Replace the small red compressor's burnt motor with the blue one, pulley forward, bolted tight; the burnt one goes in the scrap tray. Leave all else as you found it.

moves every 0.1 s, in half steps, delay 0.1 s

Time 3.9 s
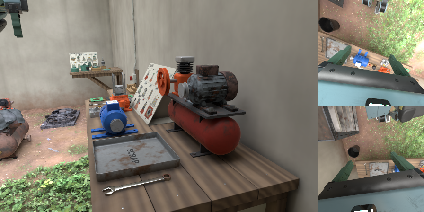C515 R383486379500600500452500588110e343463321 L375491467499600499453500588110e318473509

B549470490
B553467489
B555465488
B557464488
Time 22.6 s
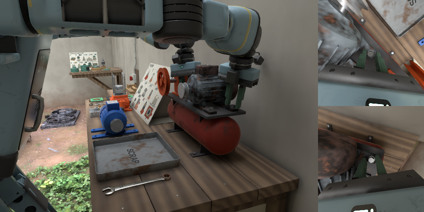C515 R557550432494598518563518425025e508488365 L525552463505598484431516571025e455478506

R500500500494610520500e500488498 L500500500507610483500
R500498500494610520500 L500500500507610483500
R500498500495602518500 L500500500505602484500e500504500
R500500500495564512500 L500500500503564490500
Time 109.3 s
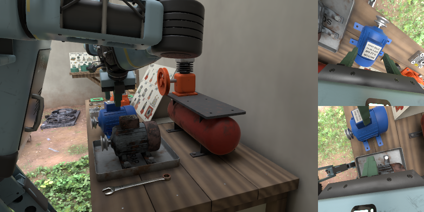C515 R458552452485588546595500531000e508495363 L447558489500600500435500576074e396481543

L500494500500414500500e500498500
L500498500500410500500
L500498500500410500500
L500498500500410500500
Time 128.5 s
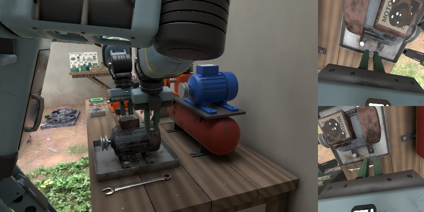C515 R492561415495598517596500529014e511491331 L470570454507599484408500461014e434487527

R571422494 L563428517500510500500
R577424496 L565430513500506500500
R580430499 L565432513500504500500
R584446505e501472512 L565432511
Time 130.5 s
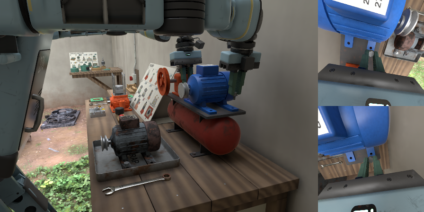C515 R557539430495599516595500533014e509485364 L525542464505598483405500469014e453478508

L500502498
R500504502 L500506498
R500508502 L500510498
R500512504 L502510498
R500510504 L502510496
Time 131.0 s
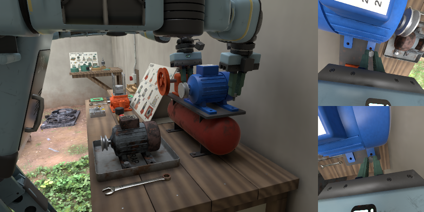C515 R557540431495599516595500533014e509485364 L525543464505598483405500469014e454478507

R498510502 L500510498
R498508502 L500510498
R500510502 L502510498
R500510504 L502510498
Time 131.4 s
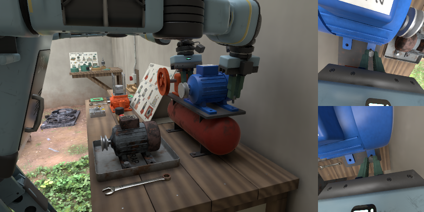C515 R557543431495599516595500532014e508487364 L525545463505598483405500469014e454479507

R500510502 L500510498
R500510502 L500508498e500496498
R500510500 L500508500
R500510500 L500508500
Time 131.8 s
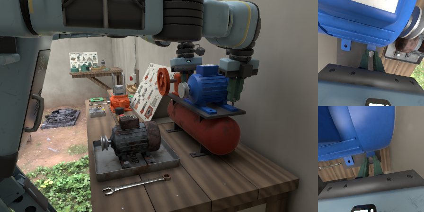C515 R557545432495598516595500532014e508488365 L526547463505598483405500469014e454480506

R500510500 L500510500
R500510500 L500510500
R500510500 L500510500
R500512500 L500512500
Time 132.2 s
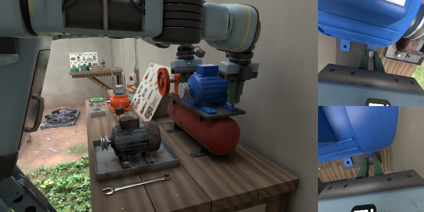C515 R557547432495599516595500532014e508489365 L526549463505598483405500469014e455481506

R500510500 L500510500
R500508500 L500508500
L500502500
hold
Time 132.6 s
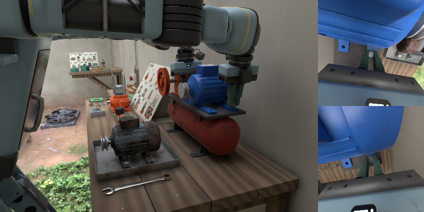C515 R557549432495599516595500532014e508490366 L525551463505598483405500469014e455482506

hold
R500504502499542508500 L500502500503542492500
R500504502497584514500 L500504500505582486500
R500504502495602516500 L500504500505598484500
R500504502495604518500 L500504500505600482500
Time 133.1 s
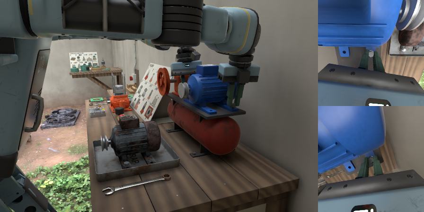C515 R557549432495598517600505503014e508490365 L525551463505598483400505498014e455483506

R500504500495604518500 L500504500506600480500
R500502500495604518500 L500504500506600480500
R500502500497604518500 L502504500505600482500e498502502
R500502500497606518500 L502504500505602482500
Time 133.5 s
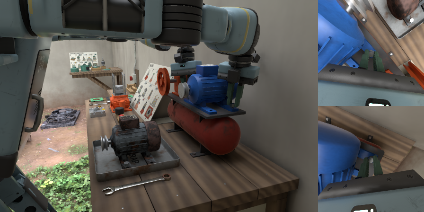C515 R557549432495599516573514433014e508490366 L525551463505599484426515566014e454485507

R500502500497604518500 L502504500505600482500
R500502500495602518500 L502504500505600482500
R500502500495604518500 L502504500505600482500
R500504500497596516511 L502504500503594482510
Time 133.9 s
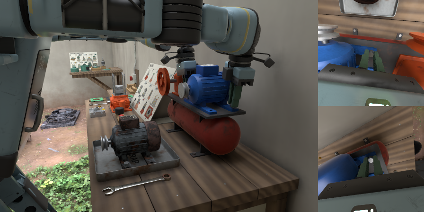C515 R557549432495599516503516401014e508489366 L525551463504599484493516598014e454485506

R500504500499560510500 L502504500501558490500
L502504498500522496500
R502498500
R502498500500500500500
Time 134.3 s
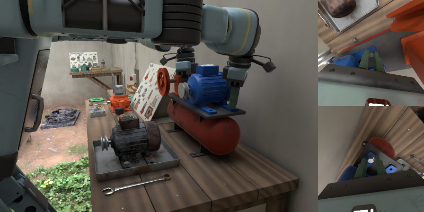C515 R557550432494598517457513410025e508490366 L525551463505599484538513592014e454486507

hold
hold
L500498502
hold
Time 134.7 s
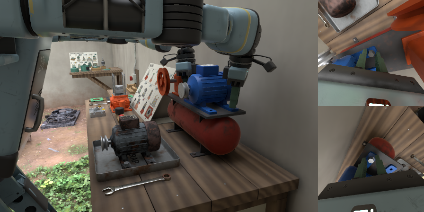C515 R557549432494598517457513410025e508489366 L526552463505599484538513592024e454487507

hold
R500502500500492498500 L500500500500492502500
R500502500503454492500 L500500500497454508500
R500500500505414486500 L500500500495414514500e500490500
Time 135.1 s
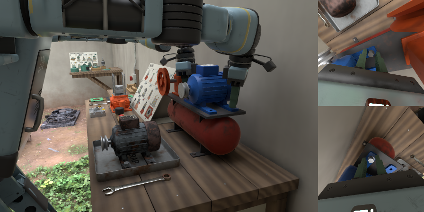C515 R557549432495598517460513410025e508489366 L525552463505599484536514592024e454487507

R500500500505394484500 L500500500493394517500
R498500500505388484500 L500500500493390517500
R498500502505388482500 L500500500493390517500
R500500500505390482500 L500498500493390517500
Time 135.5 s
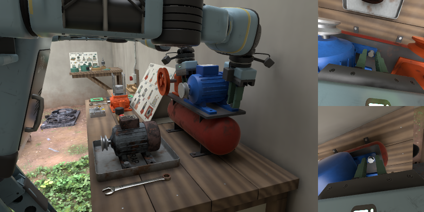C515 R557549432494598517531518407025e508490366 L525551463505598483464517592024e454485507

R500500500505390482500 L500500500492390519500e502488496
R500500500505390482500 L500500500492388519500
R500500500505390484500 L502498500495390518500
R500502500505390484500 L498500500494390520500
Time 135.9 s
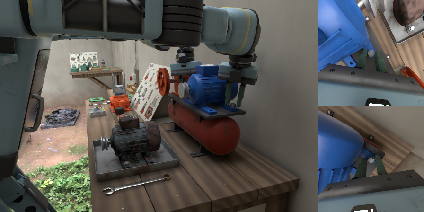C515 R557549432495598517591511461025e508490365 L526551463505598483407511534024e454483506

R500500502505388482500 L500500500493390517500
R500500500505390482500 L500500500493390517500
R500500500505388482500 L500500500493388517500
R500500500505388482500 L500500500495390518500e502484496
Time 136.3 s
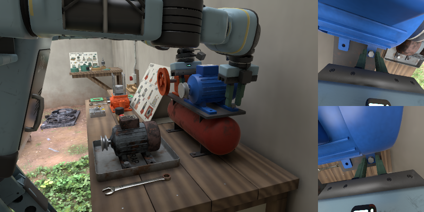C515 R557549432495598516591498541025e508490366 L525551463505598483411497455024e454482506

R500500500505390484500 L500500500494390520500
R500500500505390484500 L500500498492390519500
R500500500505390484500 L500500500493390517500
R500500500505390482500 L500500500495390518500
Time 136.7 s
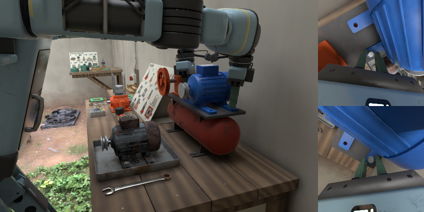C515 R557549432494598516531486594025e508491366 L526551463505598483474485405024e455480505

R500500500505388482500 L500500500493388517500
R500500500505398484500 L500500500493398517500e500482496
R500500500503436490500 L500500502497436512500
R500500500502476496500 L500500500500476504500
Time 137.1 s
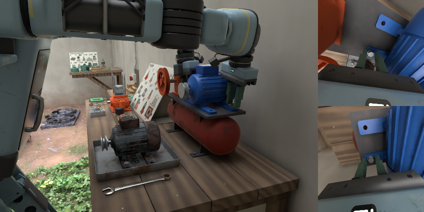C515 R557549432495598516452483586025e508491366 L525551463505598483553483417024e455477505

R500500500500496500500
R500500500500500502475 L500500500500502500475
hold
hold
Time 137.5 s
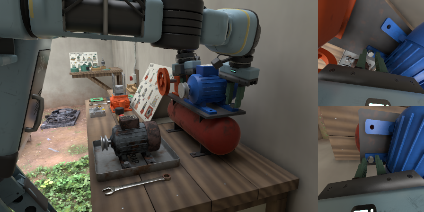C515 R557549432494598517443483580017e508491366 L525551463505599484561484423021e455476504

hold
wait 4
R498500502
hold
hold
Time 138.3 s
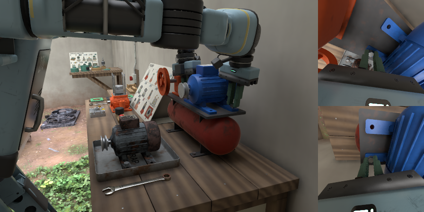C515 R557549432494599516443484580014e508491366 L525551463505599484561484422014e455476504

R496500502499546508500 L500500498501544492500
R496500502497592514500 L500500498503590484500
R496500502495610518500 L500500498506610480500
R498500502497612518500 L500500498506612480500
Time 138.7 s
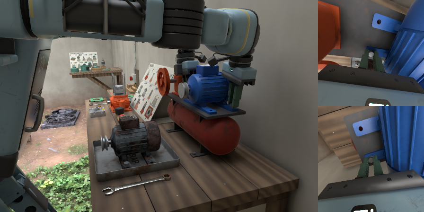C515 R557549432495599516483483597014e508491365 L525551463504599484522484404014e455477505

R498500502497612518500 L500500498504612480500
R498500502497612518500 L500500498504612480500
R498500502497612518500 L500502500504612480500
R498500502497612518500 L500502500505612482500e500508502
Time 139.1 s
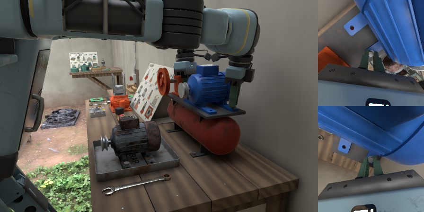C515 R557549432495599516562491578014e508491366 L525551463505599484442490419014e455480506

R498502502497610518500 L500502500505610482500
R498502500495612518500e500492500 L500502500507610483500
R498500500495610518500 L500500500508610481500
R498500500494610520500 L500500500506612480500
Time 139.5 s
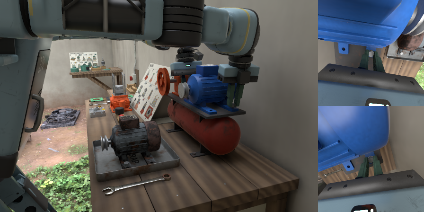C515 R557549432495599516600504507014e508490365 L525551463505599484401503488014e455482506

R498500502494610520500 L500500500506610480500
R498500502495612518500 L502500500506610480500
R498500502497612518500 L502500500506610480500
R498500500496612520500 L502500500506612478500e500502502
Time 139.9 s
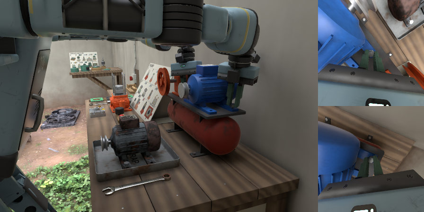C515 R557549432496599516572514432014e508489365 L525551463504599484425514565014e455484506

R498500502496610520500 L502500500506610478500
R498500502497610518500 L502500500506610480500
R498500502497610518500 L502502500506610480500
R498500502497604518511 L502502498503604482511
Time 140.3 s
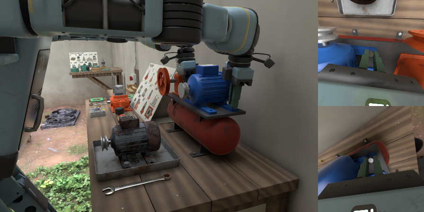C515 R557549432496599516496516401014e508489365 L525551463504599484499516599014e454485506

R498500502499566512500 L502502498501566488500
hold
L500498500500504498500
R500500500500500500500
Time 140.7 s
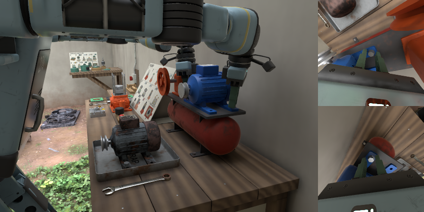C515 R557549432495598517458513410025e508489365 L526551463505598483538514591025e454487507

hold
R500502500500492500500 L500502502500490502500
R500500500502454494500 L500502500497452508500
R500500500505412486500 L500500500495414514500e500490500
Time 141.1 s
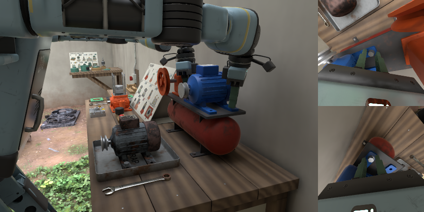C515 R557549432494598517463513408025e508489366 L525551463505599484532514594025e454487507

R500500498505394482500 L500498500493394517500
R500500498505390482500 L500500500493388517500
R500500500505390482500 L500502500492390519500
R500502502505388482500 L500500500492390519500
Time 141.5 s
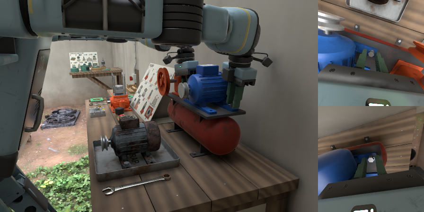C515 R557549432495598517530518406025e508490365 L525551463506598483464517592025e454485507

R500502500505390484500 L500500500495390518500e502488498
R498500500505390484500 L498500500495390518500
R500500500505388482500 L500498500493390517500
R500500500505390482500 L500500500493390517500
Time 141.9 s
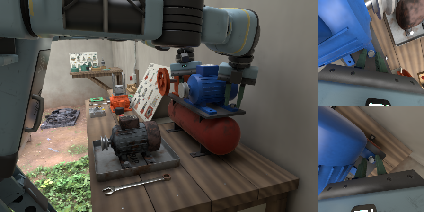C515 R556549432494598517595511470025e508490365 L525551463505599484404509525025e454483506

R500500500505390482500 L500502500493388517500
R500500500505390484500 L500500500493390517500e502488496
R500500500505388484500 L500498500492390519500
R500500500505388482500 L500498500492390519500
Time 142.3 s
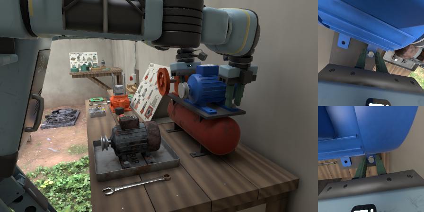C515 R556549432494599516587497550025e508490365 L525551463506598483416496446025e454482506

R500502498505388482500 L500504500494388520500
R502500500505390484500 L500500500495390518500
R500498502505390484500 L500500500495390518500e500484498
R500500502507388483500 L500500500493390517500
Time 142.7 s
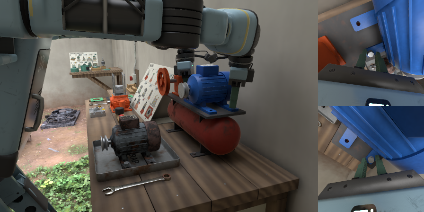C515 R557549432494599516521485597025e508491366 L525551463505598483484484403025e455480506

R500500498507388483500 L500500500493390517500
R500500498505398484500 L500498500495398518500
R500500500503434490500 L500498500497434512500
R500500502 L500500500498476504500
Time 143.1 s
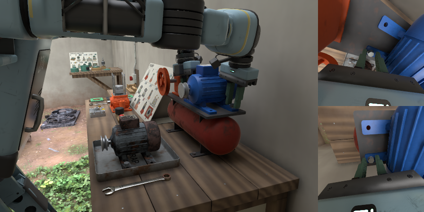C515 R557549432494598517446483583025e508491365 L526551463505599484557484420025e455477505

L500502502500496500500
R500500500500500500475 L500502500500500500475
L500500500
hold
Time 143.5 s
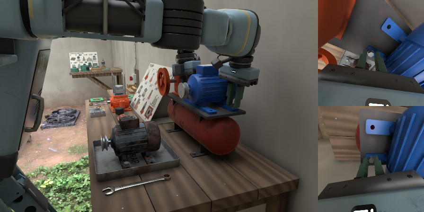C515 R557549432494598517443483580015e508491365 L525552463505599484561484422018e455477505

R498500502
hold
hold
R498500502497546508500 L500500498503546492500
R498500502497592516500 L500502498505592484500
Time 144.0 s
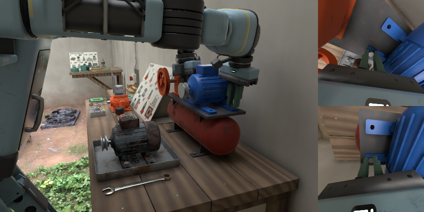C515 R557549432495599516443484580014e508491365 L525551463505599484561484422014e455477505

R498500502497610518500 L500502498504610480500
R498500502497612518500 L500502498504610480500e498508506
R498500502497612518500 L500502498506612480500
R498500502497610518500 L500502498506610480500
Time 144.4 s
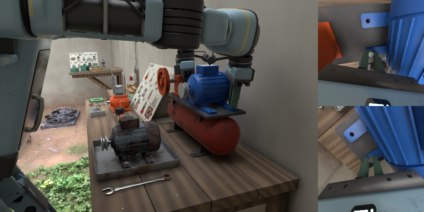C515 R557549432495599516515485598014e508491365 L525551463505599484491485402014e455479505

R498500500497610518500 L500502498505610482500
R498500500497610518500 L500502500505610482500
R498502500495610518500 L500502500505610482500
R498502500495610518500 L500502500505612482500
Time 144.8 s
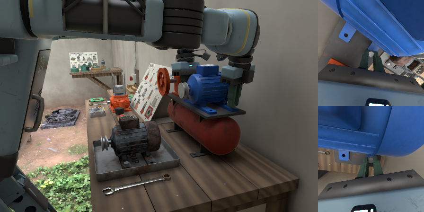C515 R557549432495598517583495555014e508491365 L525551463505599484420495440014e455482506

R498502500495612518500 L500502500507612483500e500504500
R498500500494612520500e500492504 L500500498508610481500
R498500500494612520500 L502500498506612480500
R498500500494610520500 L502500498506612480500
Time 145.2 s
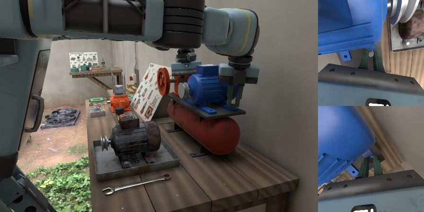C515 R557549432496599517597508476014e508490365 L525551463504599484402507519014e455483506

R496500500496610520500 L502500498506610478500
R496500500496610520500 L502500498504610478500
R496500500496612520500 L502500500504612480500
R496500502496612520500 L502500500506612480500e498502502
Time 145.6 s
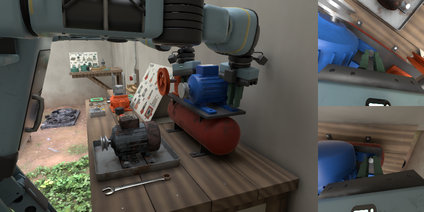C515 R557550432496599516547516413014e508490365 L525551463504599484449516584014e454485506

R496500502496610520500 L502500498506610478500
R496500502497602518511 L502500498504602480511
R496500502497566512500 L502502498501566488500
L500502500500524496500
